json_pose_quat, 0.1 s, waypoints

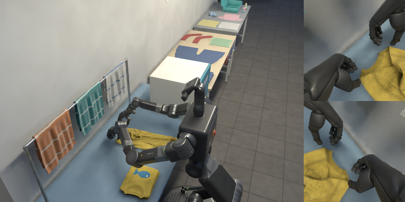R 633 -154 63, -5 9 -99, 88 47 0, 28, tips 15 26 124, 21 68 125, 4 69 126, -13 69 122, -28 71 109. L 619 0 63, -3 -10 -99, -98 22 0, 27, tips 15 -26 124, 21 -68 125, 4 -68 125, -12 -69 122, -28 -71 109. Base. Camera -255 1216 1439, 34 -74 -58, -91 -41 -2
{"right": {"position": [0.633, -0.154, 0.063], "rotation": [0.044, -0.512, -0.858, -0.026], "gripper": 0.028, "thumb": [0.015, 0.026, 0.124], "index": [0.021, 0.068, 0.125], "middle": [0.004, 0.069, 0.126], "ring": [-0.013, 0.069, 0.122], "little": [-0.028, 0.071, 0.109]}, "left": {"position": [0.619, 0.000, 0.063], "rotation": [0.043, 0.624, -0.780, 0.033], "gripper": 0.027, "thumb": [0.015, -0.026, 0.124], "index": [0.021, -0.068, 0.125], "middle": [0.004, -0.068, 0.125], "ring": [-0.012, -0.069, 0.122], "little": [-0.028, -0.071, 0.109]}, "base": [0.000, 0.000, 0.000]}

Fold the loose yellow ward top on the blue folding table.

{"right": {"position": [0.636, -0.153, 0.052], "thumb": [0.015, 0.025, 0.124], "middle": [0.004, 0.068, 0.126]}, "left": {"position": [0.623, -0.001, 0.053], "rotation": [0.041, 0.618, -0.785, 0.036], "gripper": 0.026, "index": [0.021, -0.067, 0.125]}, "base": [-0.001, 0.000, 0.000]}
